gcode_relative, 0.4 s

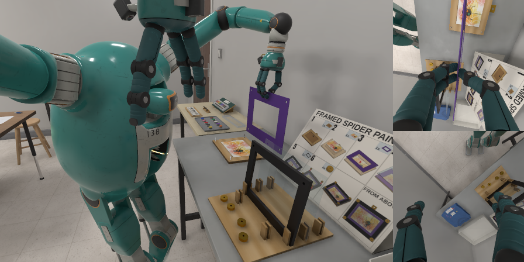R 370 -286 1195, 0 0 -100, 0 100 0, 126, tips 0 -75 146, 12 74 147, -12 74 147. L 429 288 1094, -7 -7 -100, 72 69 -9, 0, tips 0 6 145, 12 -7 147, -12 -8 146. Base. Camera 529 -545 1264, -39 84 -37, 91 42 -1

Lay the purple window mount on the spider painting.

T2 G91 G1 X-67.0 Y70.4 Z-28.4 A-6.9 B8.2 C-1.8 S0.0
T2 M100 (thumb) 0.0 0.4 1.3
